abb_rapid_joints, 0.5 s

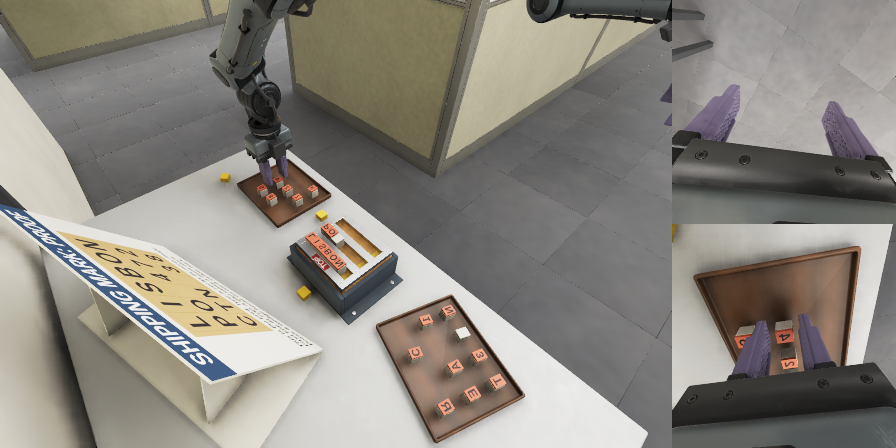R joints -26 78 -110 106 50 -21 91, -199 -442 35, 0 0 -100, 32 95 0, 34. L joints 35 -16 -35 72 23 -111 15, 532 -57 217, 0 0 -100, 0 100 0, 94. Torso joints 581. Camera 257 -915 561, -34 57 -74, 87 50 -2
T_ROB_R: MoveAbsJ [-26.3,77.8,-109.6,105.6,49.9,-21.1,90.9], vmax, fine, tool0;
T_ROB_R: g_MoveTo 33.8;
T_ROB_L: MoveAbsJ [34.9,-16.0,-34.7,71.9,23.2,-110.7,15.2], vmax, fine, tool0;
T_ROB_L: g_MoveTo 94.0;
Set_torso [580.9];

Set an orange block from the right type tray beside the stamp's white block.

T_ROB_R: MoveAbsJ [-25.9,77.1,-109.2,104.4,49.0,-21.2,91.8], vmax, fine, tool0;
T_ROB_R: g_MoveTo 11.8;
